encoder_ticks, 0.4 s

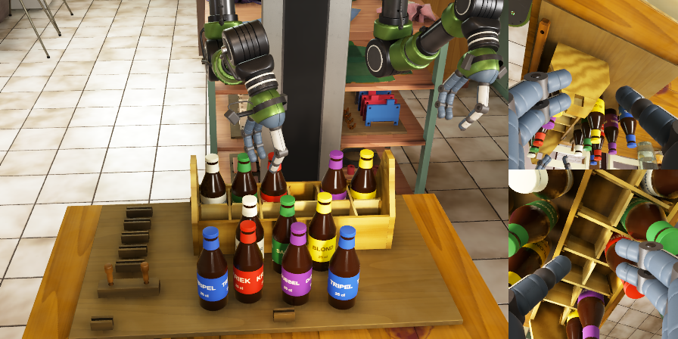R joints -15 13 110 15 -86 161, 548 -68 973, -2 0 -100, -79 -62 2, 38, tips 0 -28 145, 12 27 146, -12 27 146. L joints 29 -6 139 15 -91 -166, 425 321 1024, 17 -30 -94, 87 49 0, 39, tips 0 29 145, 12 -27 146, -12 -27 146. Torso joints 664. Base. Camera 1645 1 1599, -86 -7 -51, -8 100 0
1881,2191,3294,2218,1074,3876,38,0,-28,145,12,27,146,-12,27,146,2373,1982,3624,2217,1017,159,39,0,29,145,12,-27,146,-12,-27,146,664,0,0,2048

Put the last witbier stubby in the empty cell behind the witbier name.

1928,2289,3119,2220,1162,3850,38,0,-28,145,12,27,146,-12,28,146,2374,1981,3626,2218,1017,158,38,0,29,145,12,-27,146,-12,-27,146,664,0,0,2048
